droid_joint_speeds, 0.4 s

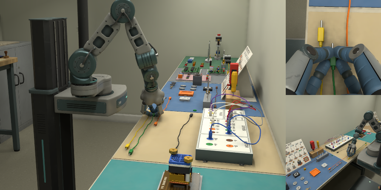R joints 89 -105 30 133 -31 6 66, 314 89 23, -1 53 -85, 72 -58 -38, 11, tips 0 -10 159, 11 0 159, 0 19 156, -21 0 155. Torso joints 560. Base. Camera 617 -1551 525, -21 95 -24, 98 22 1

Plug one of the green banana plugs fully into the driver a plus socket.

[0.00, 0.00, -0.01, 0.00, 0.00, 0.01, 0.00, 1.00, 0.000, 0.043, -0.032, -0.066, 0.000, -0.053, 0.000, -0.074, -0.042, 0.071, 0.000, -0.039, -0.003, 0.000, 0.000, 0.000]
